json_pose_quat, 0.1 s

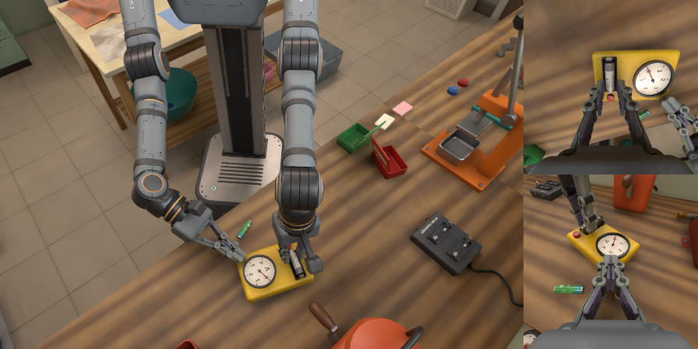R 698 121 867, 36 82 -44, 91 -40 0, 0. L 690 241 879, 6 2 -100, 40 -92 0, 21. Camera 963 214 1546, -57 -7 -82, -10 100 -2
{"right": {"position": [0.698, 0.121, 0.867], "rotation": [0.287, -0.712, -0.464, -0.442], "gripper": 0.000}, "left": {"position": [0.690, 0.241, 0.879], "rotation": [0.005, -0.979, -0.204, -0.030], "gripper": 0.021}}

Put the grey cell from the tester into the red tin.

{"right": {"position": [0.697, 0.121, 0.861], "rotation": [0.285, -0.715, -0.465, -0.437]}, "left": {"position": [0.691, 0.241, 0.874]}}
